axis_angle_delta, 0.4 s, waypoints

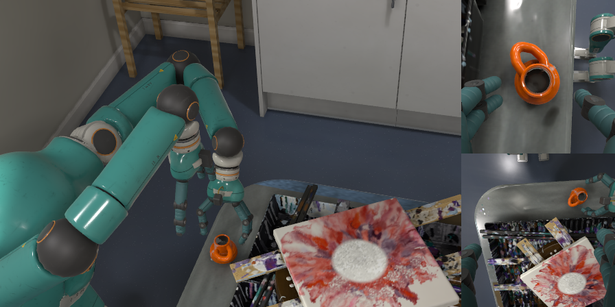R 439 29 376, 0 0 -100, 0 100 0, 126, tips 0 -75 146, 12 74 147, -12 74 147. L 406 216 57, 1 -42 -91, -100 -2 0, 83, tips 0 51 146, 12 -49 147, -12 -49 147. Camera 871 -807 1339, -28 68 -67, 95 31 -8

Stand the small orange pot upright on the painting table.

right position: 0.0 0.0 0.0
left position: -2.1 0.5 8.0; rotation: 0.37 0.78 -0.50 0.1; gripper: 12.6; thumb: 0.0 2.4 0.0; index: 0.0 -2.3 0.0; middle: 0.0 -2.5 0.0
